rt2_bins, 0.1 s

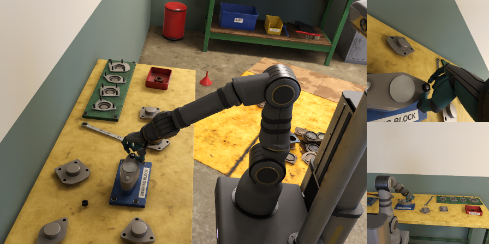R 458 -51 65, 3 -3 -100, 76 -64 4, 15, tips 13 20 90, 14 59 92, 6 37 63. Base. Camera 350 812 836, -3 -81 -58, -99 -4 11

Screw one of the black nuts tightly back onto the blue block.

0 128 128 128 128 128 128 205 128 128 128 128 128 128 128 128 128 128 128 128
